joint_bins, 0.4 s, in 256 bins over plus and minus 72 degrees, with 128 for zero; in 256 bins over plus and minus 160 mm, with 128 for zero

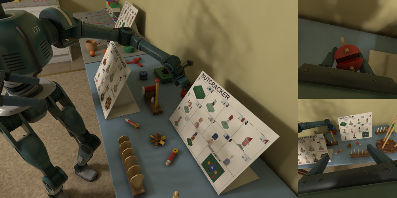R joints 32 34 8 142 -100 92 2, 378 -152 1155, 55 73 -41, 81 -58 6, 110. L joints 69 48 -80 57 -127 63 67, 618 502 846, 33 37 -87, 75 -66 0, 57. Torso joints 397. Base. Camera 876 -372 1474, -39 68 -62, 86 50 0

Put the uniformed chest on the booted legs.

128 128 128 128 128 128 128 255 141 121 131 121 124 159 157 103 128 128 128 128
